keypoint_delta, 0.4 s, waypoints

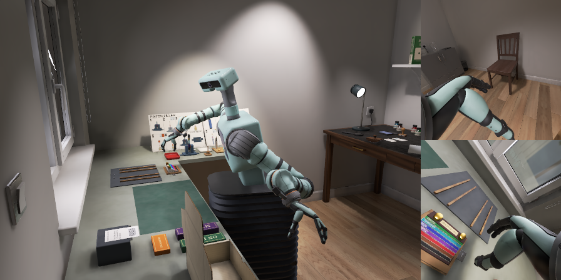R -273 536 1918, -6 99 12, -99 -4 -14, 50, tips 13 8 104, 20 71 105, 5 70 105. L 285 533 866, -18 82 -54, -94 2 34, 81, tips 13 10 103, 18 -89 104, 3 -90 105. Base. Camera 649, -1 24 97, 100 2 0

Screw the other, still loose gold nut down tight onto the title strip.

R513463515490493533503498517t500500500i500500500m500500500 L500500500t500500500i500500500m500500500 B500500500
